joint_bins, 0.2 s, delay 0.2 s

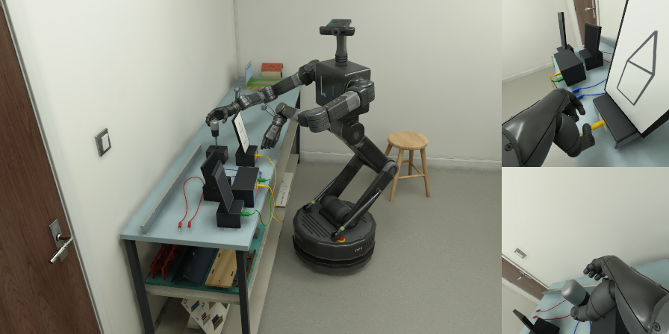R joints 52 39 -50 92 13 -33 128, 676 -151 217, 58 77 -26, 80 -60 0, 69, tips 15 5 124, 21 89 125, 4 90 125, -12 90 122, -27 88 110. L joints 83 17 -99 106 38 -98 150, 494 22 89, 32 -26 -91, -64 -77 0, 9, tips 17 -30 106, 18 -65 108, 6 -44 74, -10 -40 66, -22 -39 60. Torso joints 287. Base. Camera 1357 1870 1078, -35 -81 -47, -91 42 -5

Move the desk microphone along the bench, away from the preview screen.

125 118 130 118 120 133 128 185 128 128 128 128 128 128 128 128 128 128 128 128 128 128 128 128 128 128 128 128 128 128 24 128 128 128 128 128 128 128 128 128 128 128 128 128 128 128 128 128 128 128
